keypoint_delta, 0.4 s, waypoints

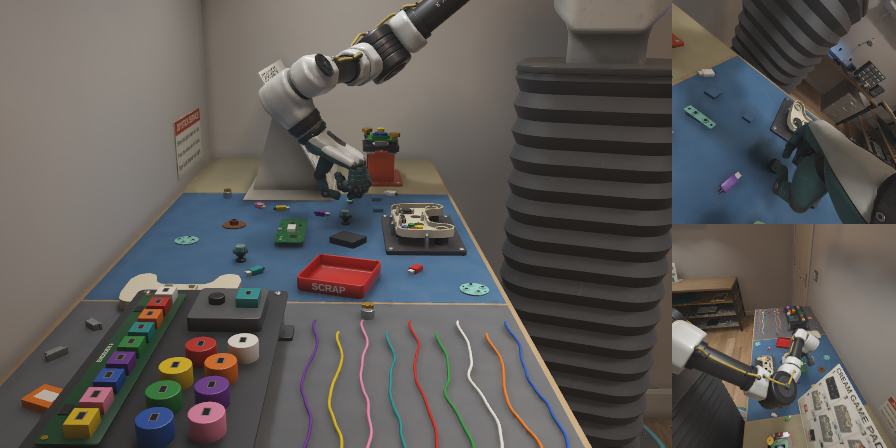R 15 328 1139, 0 100 -1, 100 0 -6, 3, tips 17 34 107, 19 60 108, 7 44 74, -10 40 66, -21 39 59. Base. Camera 372, 0 31 95, 100 0 0

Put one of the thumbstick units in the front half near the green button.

R500502487504500502496500502t500500500i500500500m500500500r500500500l499500500 B502501500
